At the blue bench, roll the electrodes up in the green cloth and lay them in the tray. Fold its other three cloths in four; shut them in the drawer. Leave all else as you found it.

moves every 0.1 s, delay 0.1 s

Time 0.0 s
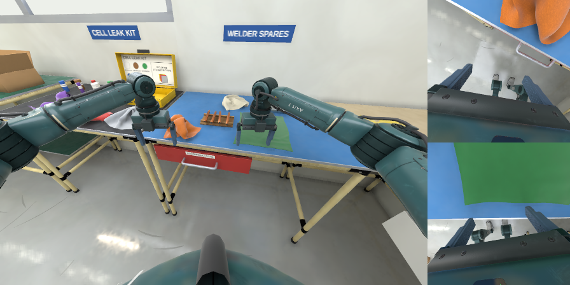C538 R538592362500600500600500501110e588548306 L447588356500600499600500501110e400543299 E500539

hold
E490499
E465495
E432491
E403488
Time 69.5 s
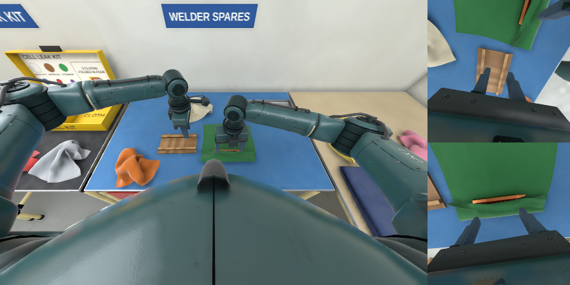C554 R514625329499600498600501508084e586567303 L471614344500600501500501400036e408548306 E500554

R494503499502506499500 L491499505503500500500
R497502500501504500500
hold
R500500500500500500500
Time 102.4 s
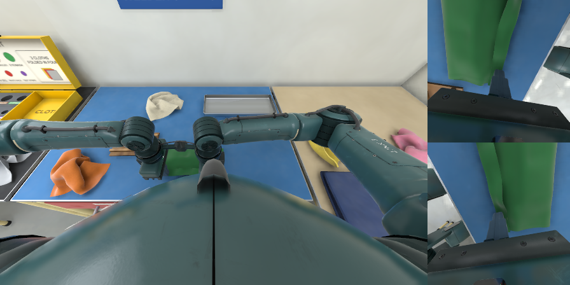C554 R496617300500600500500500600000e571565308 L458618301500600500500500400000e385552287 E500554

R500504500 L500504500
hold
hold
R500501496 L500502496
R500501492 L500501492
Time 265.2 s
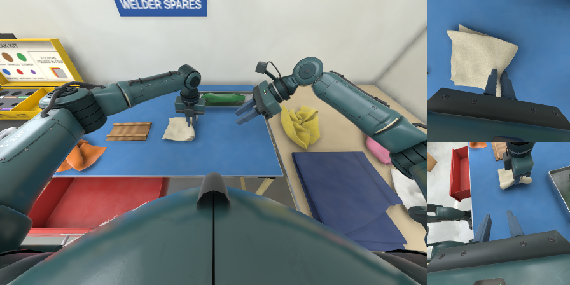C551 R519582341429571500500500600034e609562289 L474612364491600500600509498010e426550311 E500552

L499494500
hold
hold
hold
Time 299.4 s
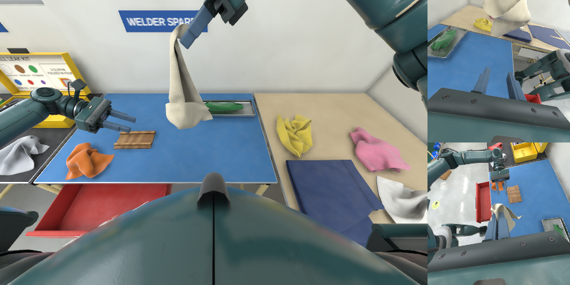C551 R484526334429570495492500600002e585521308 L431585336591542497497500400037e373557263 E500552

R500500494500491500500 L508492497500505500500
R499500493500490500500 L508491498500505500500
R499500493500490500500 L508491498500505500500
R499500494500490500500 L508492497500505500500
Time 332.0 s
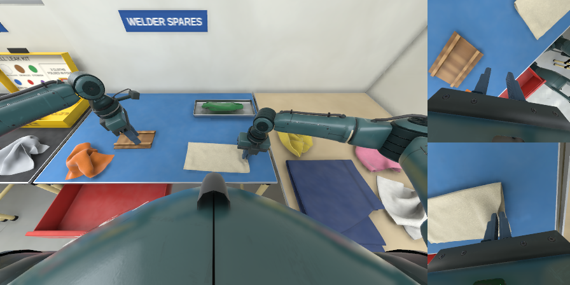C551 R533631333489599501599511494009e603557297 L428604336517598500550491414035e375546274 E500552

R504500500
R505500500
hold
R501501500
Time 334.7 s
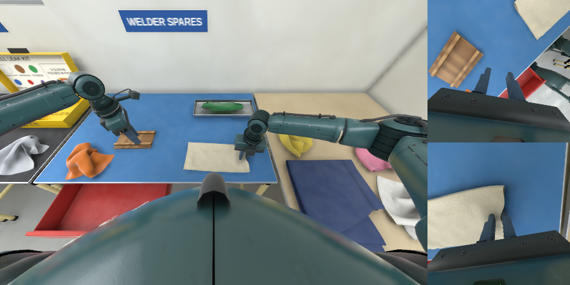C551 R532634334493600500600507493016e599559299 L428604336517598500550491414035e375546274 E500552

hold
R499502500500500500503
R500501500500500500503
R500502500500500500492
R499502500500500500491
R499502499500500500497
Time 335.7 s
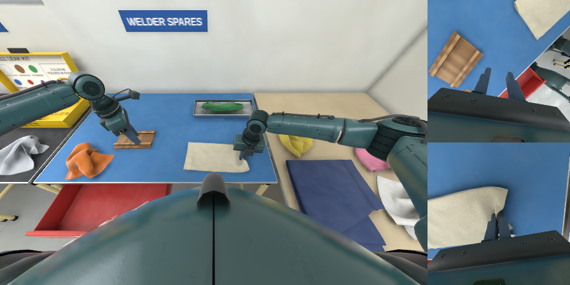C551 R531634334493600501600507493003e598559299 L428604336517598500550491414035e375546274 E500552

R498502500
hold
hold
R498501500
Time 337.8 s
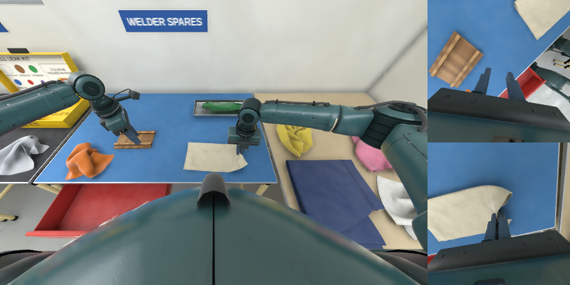C551 R526623334500600500600500493003e594554303 L428604336517598500550491414035e375546274 E500552

R487484502
R485484502
R483486501
R482488501
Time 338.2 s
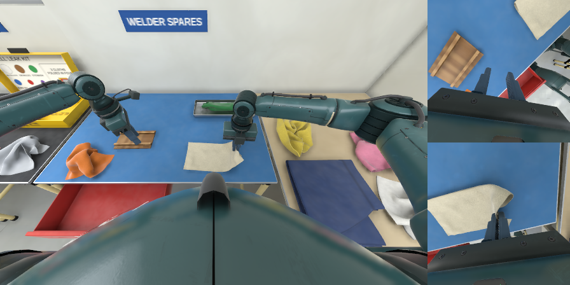C551 R521617335499600500600501493003e590552306 L428604336517598500550491414035e375546274 E500552

R482489501500500499500
R481490501
R480491501500500499500
R479493501500500499500
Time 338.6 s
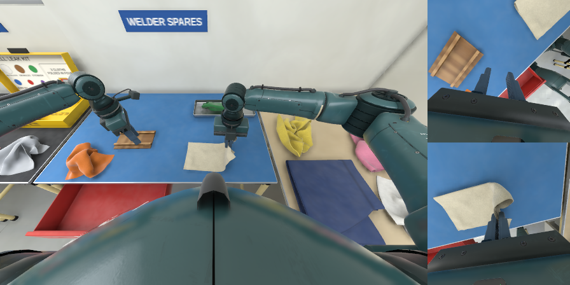C551 R512612335501600500600499493003e581550310 L428604336517598500550491414035e375546274 E500552

R478494502500500498500
R478496502e476494507
R479498501500500498500
R480501501500500497500
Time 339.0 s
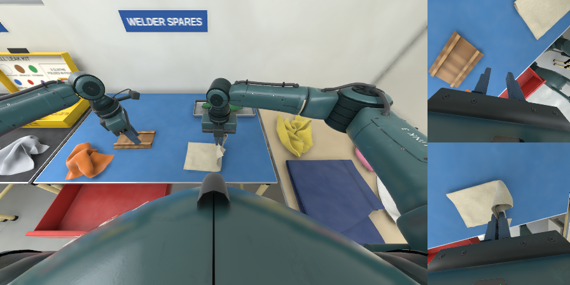C551 R504610336503600500600497493003e574549312 L428604336517598500550491414035e376546274 E500552

R480504502500500496500
R479505502500500496500
R479506501500500497500
R480507501500500497500
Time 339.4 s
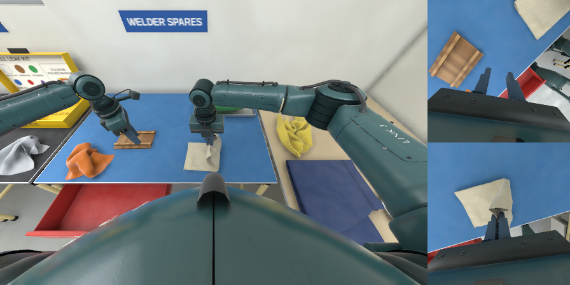C551 R495611336508600500599492493003e562549314 L428604336517598500550491414035e375546274 E500552

R481508502500500496500
R481509502500499495500
R482510501500499495500
R484512501500500495500
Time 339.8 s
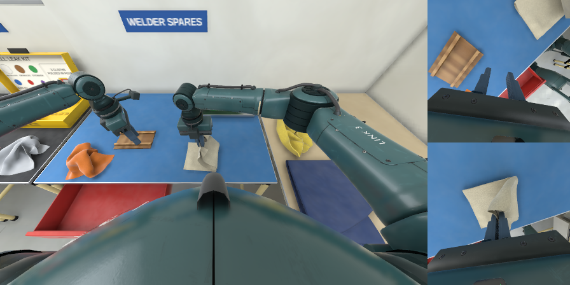C551 R486614337514599499599486494003e549550313 L428604336517599500550491414035e375546274 E500552

R485513501500500495500
R486513501500500495500
R488512501500500495500
R492510501500500497500
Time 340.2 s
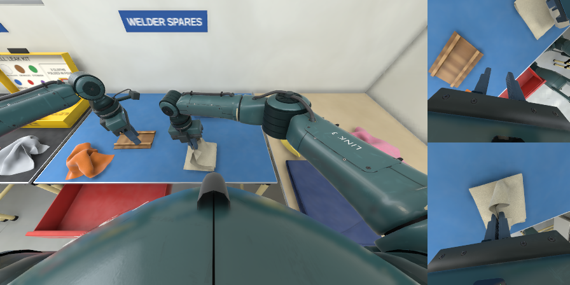C551 R480620337522598499597478494003e537553310 L428604336517599500550491414035e375546274 E500552

R495507500500500498500
R497504500
hold
hold
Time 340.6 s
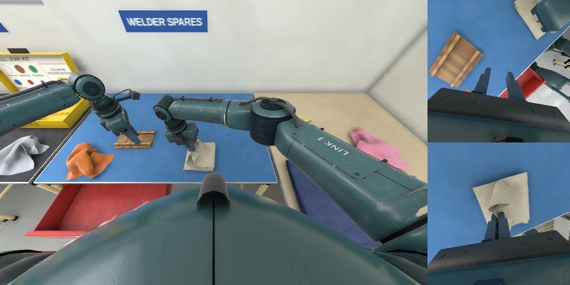C551 R477623337525597499597475494003e531554308 L428604336517598500550491414035e375546274 E500552

hold
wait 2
R499502501
R498505501
R496508500
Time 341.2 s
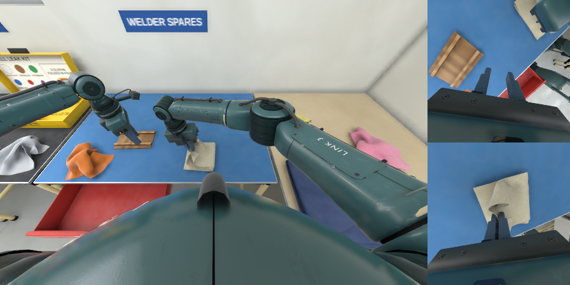C551 R477623338525597499597475494003e530554308 L428604336517598500550491414035e375546274 E500552

R495510500500500501500
R495511500
R495510500
R496507500
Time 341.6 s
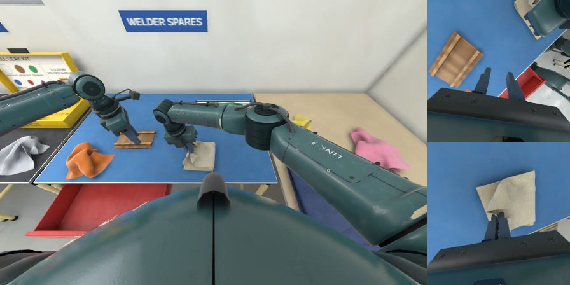C551 R475627338524597499597476494003e528557306 L428604336517598500550491414035e375546274 E500552

R497505500500500501509
R498503500
R498501499500500500512
R497500498
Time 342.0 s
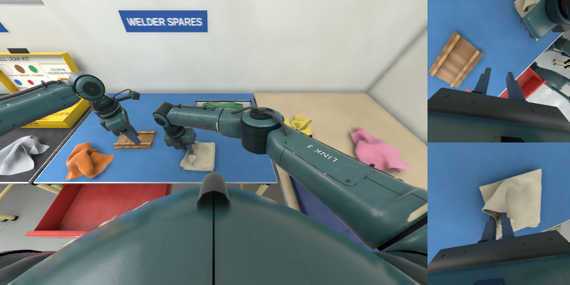C551 R474629338523597499597477494012e526558305 L428604336517598500550491414035e375546274 E500552

R498500498
R499501495500500502500
R498501491500500505503
R498500489501500506500e519498509
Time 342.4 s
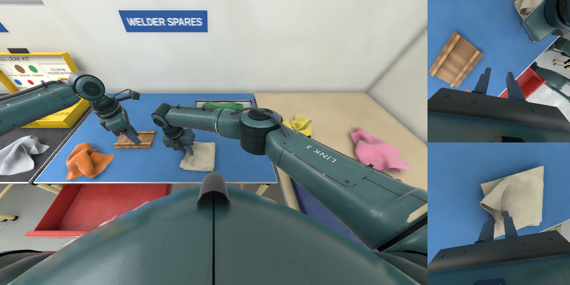C551 R473630336523597499597477494020e526558305 L428604336517598500550491414035e376546274 E500552

R498500489501500506500
R498500489500500506500 L500500500
R497500489500500505500
R496500490500500504500
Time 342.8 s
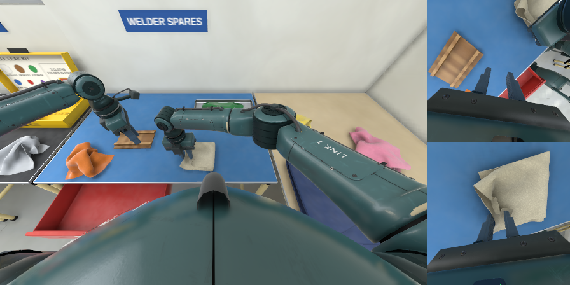C551 R472629332514599500599486494023e534558308 L428604336517598500550491414035e375546274 E500552

R494500490500500504503
R493500490500500504500
R493500492500500503500
R495500495
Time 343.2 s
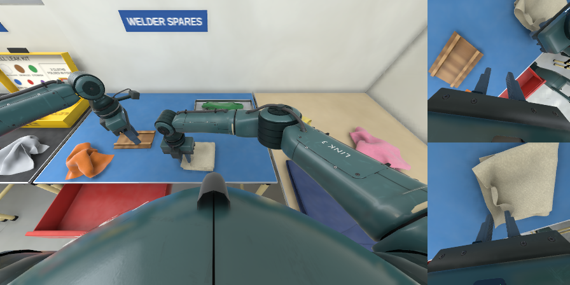C551 R470629327508600500600492494026e537559309 L428604336517598500550491414035e375546274 E500552

hold
hold
hold
hold
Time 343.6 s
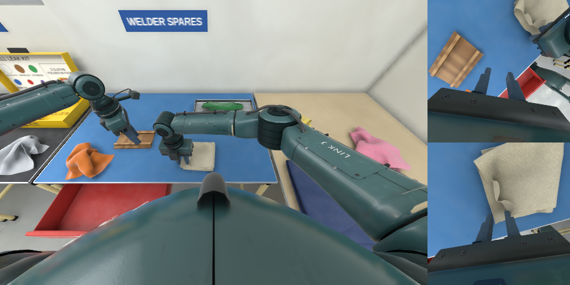C551 R468629326507600500600493494026e536559308 L428604336517598500550491414035e375546274 E500552

hold
hold
hold
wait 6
R497495499
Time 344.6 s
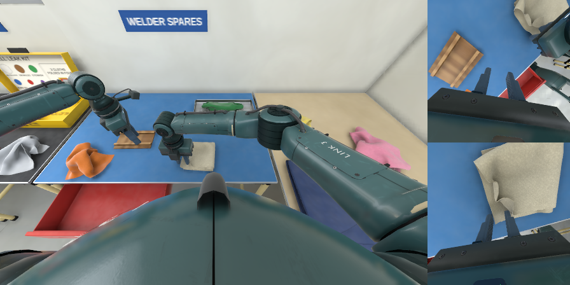C551 R468629326507600500600493494026e536559308 L428604336517598500550491414035e375546274 E500552

R495489497500500501506
R497482499500500502500
R502478502500500503510
R509478507500500504500
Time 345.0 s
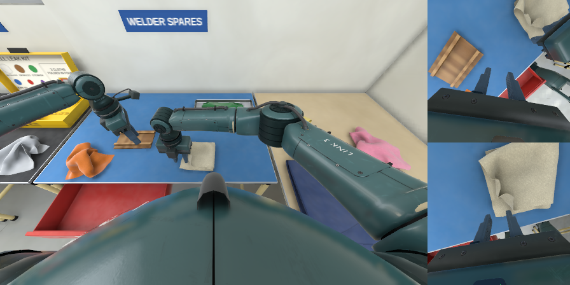C551 R467624326505600500600495494036e537557309 L428604336517598500550491414035e376546274 E500552

R515480511500500505510
R518485513
R517488515500500501511e516489505
R516490517
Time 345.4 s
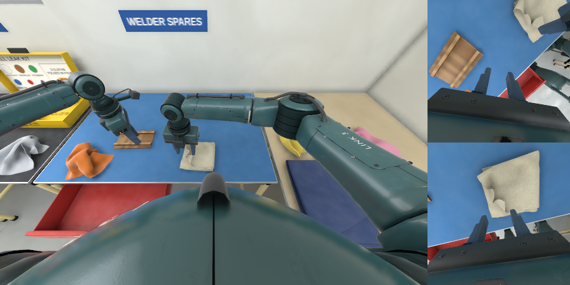C551 R474616331499600500600501494058e547553312 L428604336517598500550491414035e375546274 E500552

R516491520500500500508
R516494520
R514496518500500500504
R511498515
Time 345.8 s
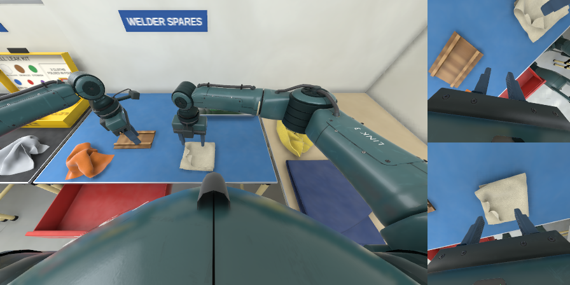C551 R480613338499600500600501494070e551551313 L428604336517598500550491414035e375546274 E500552

R507499511
R503500506
R501500502
hold
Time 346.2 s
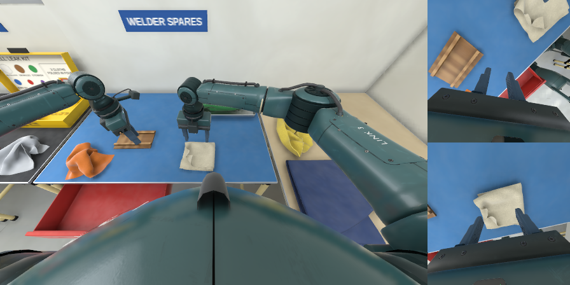C551 R483613342499600500600501494070e552550313 L428604336517598500550491414035e375546274 E500552

hold
R500500500500504500496
R500500500500507500490
R500502500500511500500
R499503499500514500493
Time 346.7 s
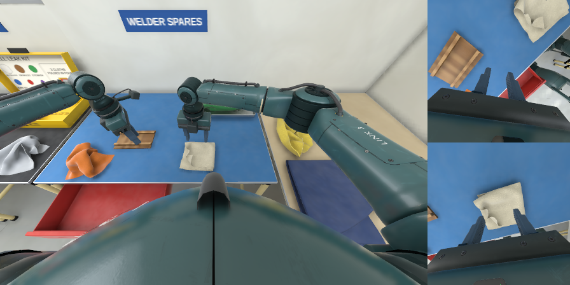C551 R483613342499600500599501489060e552551313 L428604336517598500550491414035e375546274 E500552

R499504499500515500500
R499505500500515500494
R499506500500516500500
R499507500499516500493
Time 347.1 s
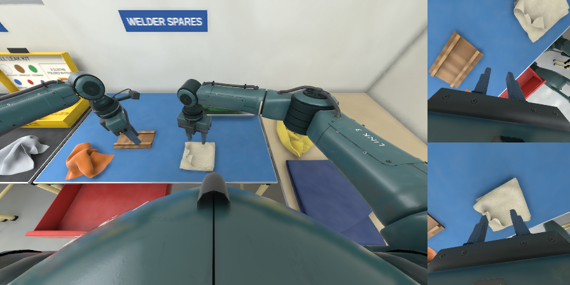C551 R482614342499600501595501468047e552552313 L428604336517598500550491414035e375546274 E500552

R499508500499515500500e498502499
R499509500500515500493
R498510499500516500500
R498511499500516500494
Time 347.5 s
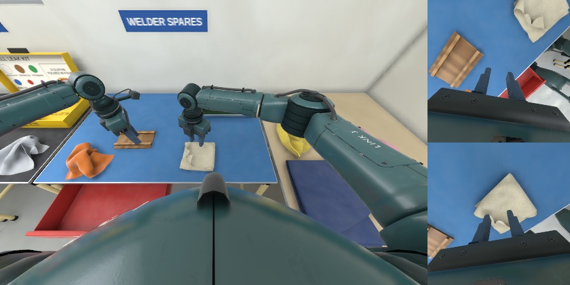C551 R482618342500600500585501447033e551554313 L428604336517598500550491414035e375546274 E500552

R498511500500515500500
R498511500500514500497
R498512499500512500500
R498514499500508500500
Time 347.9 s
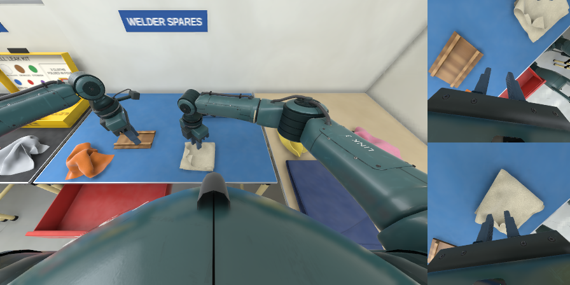C551 R481622342500600500570500429024e550557312 L428604336517598500550491414035e375546274 E500552

R497515498500504500500
R497515498
R497513498
R498510498
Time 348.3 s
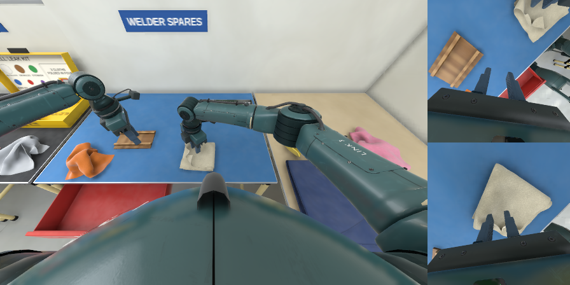C551 R480628341500600500564500424024e548560310 L428604336517598500550491414035e376546274 E500552

R496505498
R494501498
R491499495
R489499493
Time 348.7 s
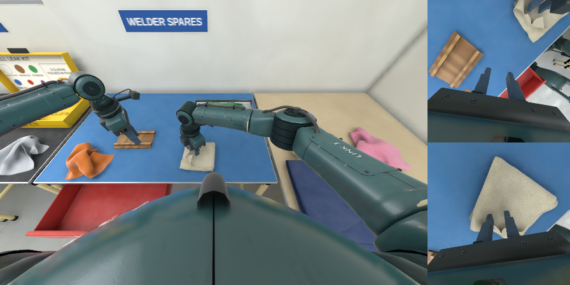C551 R478631340500600500565500424024e546562310 L428604336517598500550491414035e375546274 E500552

R488500492
R488500492e491497499
R489500492
R489499492
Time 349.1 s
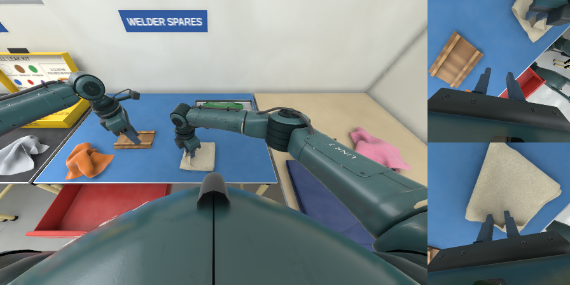C551 R473631337500600500565500424024e542562309 L428604336517598500550491414035e376546274 E500552

R490500492
R490500491
R490499490
R491499490
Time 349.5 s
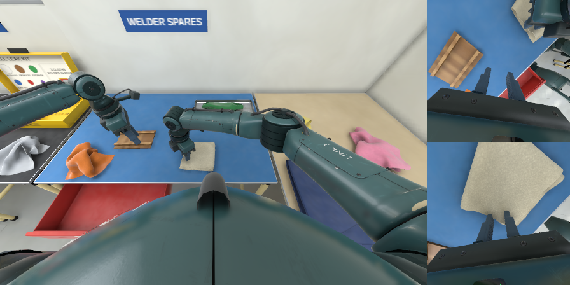C551 R469631334500600500565500424024e539562308 L428604336517598500550491414035e375546274 E500552

R491499489
R491498488
R492497489
R493496490
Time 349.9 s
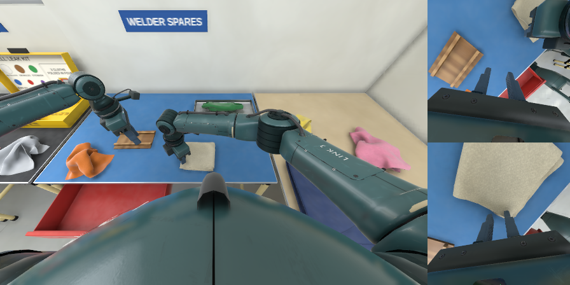C551 R464630328499600500565501424024e536562307 L428604336517598500550491414035e376546274 E500552

R494493490
R494491491
R496490494500497500500
R499490497500493500500
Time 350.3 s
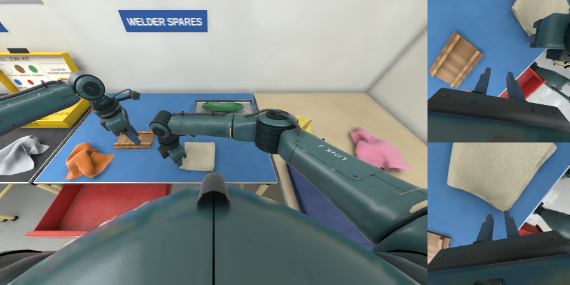C551 R462628325499600500565501424024e535561307 L428604336517598500550491414035e375546274 E500552

R502490500500490500500
R503490502500488500500
R503490502500488500500
R504490502500488500500e505491504
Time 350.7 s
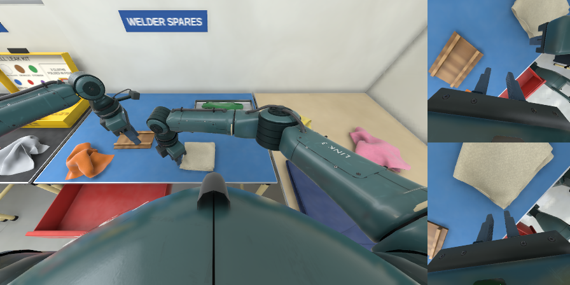C551 R462623324499600500574501433024e536559308 L428604336517598500550491414035e375546274 E500552

R507490504500488500500e507490505
R508490505500488500500
R509490507500488500500
R511490508500488500500
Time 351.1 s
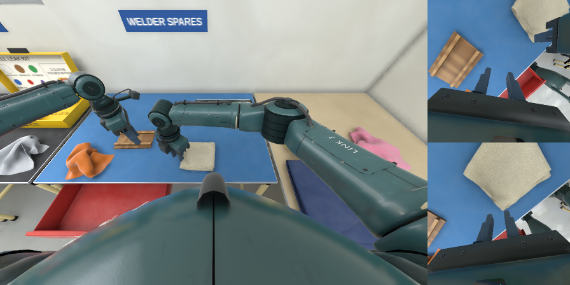C551 R465619326499600501585501448024e539555310 L428604336517598500550491414035e375546274 E500552

R511491509500489500500
R511492509500491500500
R509494508500493500500
R506496506500495500500
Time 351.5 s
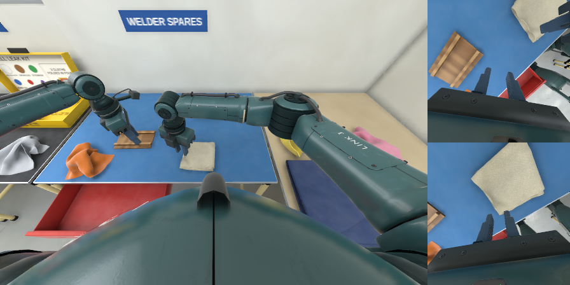C551 R470615329499600500592501462024e543553312 L428604336517598500550491414035e375546274 E500552

R503498503
hold
R500500500
hold
R501500501500499500505
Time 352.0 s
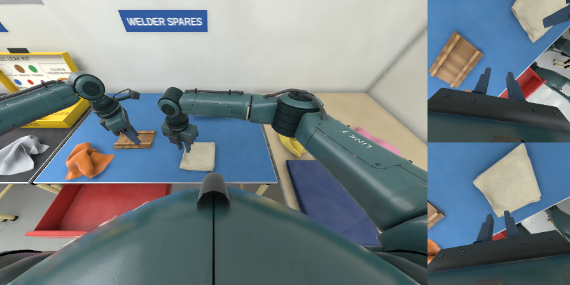C551 R471614331499600500594501466024e545553312 L428604336517598500550491414035e375546274 E500552

R504500506500497500500
R508500514500494500514
R512501522500491500500
R515501527500488500513
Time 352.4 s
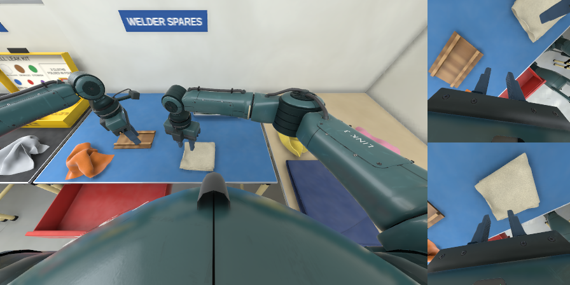C551 R474614335499600500596501472040e545552312 L428604336517598500550491414035e375546274 E500552

R516501528501486500500
R514502527501486500512
R512503527501487500500
R509504526500488500506
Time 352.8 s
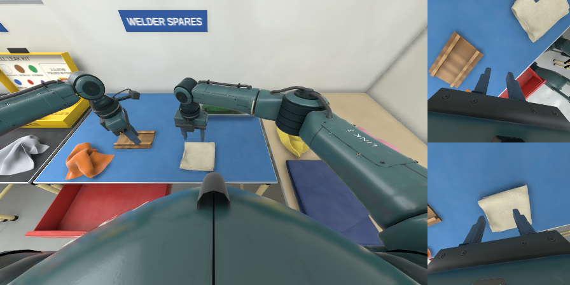C551 R480615347499600500600501492061e547552313 L428604336517598500550491414035e375546274 E500552

R507510526500493499500
R506517525500498499504
R504523521
R503527515
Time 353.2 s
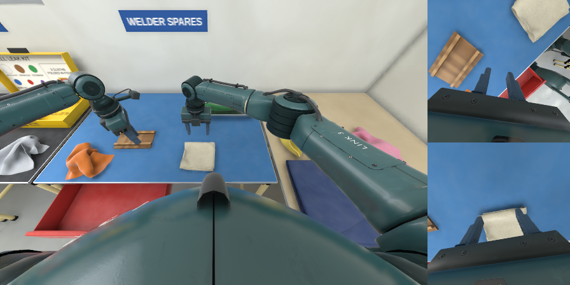C551 R483620358500600500600500500070e542553311 L428604336517598500550491414035e376546274 E500552

R501526507501500500500
R501524501
R500518499
R500513498
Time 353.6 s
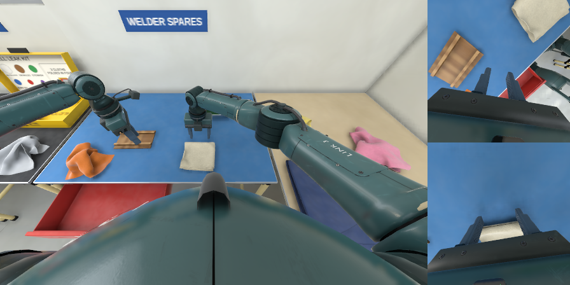C551 R483630360500600500600500501070e536558308 L428604336517598500550491414035e375546274 E500552

R499507494e505500501
R500503490
R500500489
R500500489
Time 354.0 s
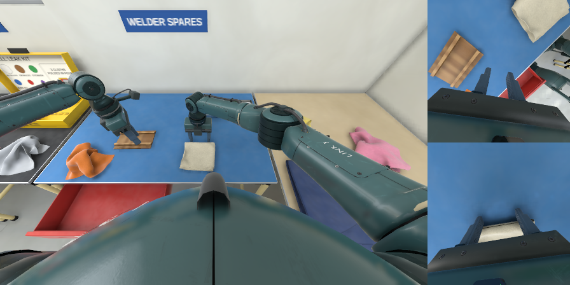C551 R483633357500600500600500501070e537560309 L428604336517598500550491414035e375546274 E500552

R500500488
R500500488
R500500488
R500500489
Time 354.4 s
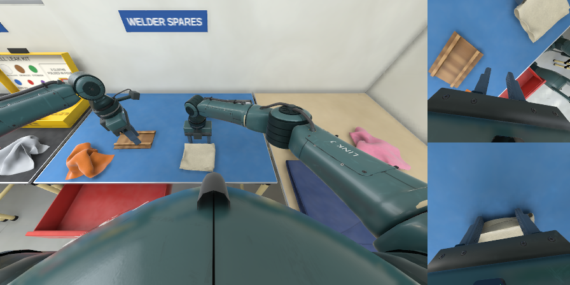C551 R483633352500600501600500500070e542560310 L428604336517598500550491414035e375546274 E500552

R501500493
R500500497
hold
hold
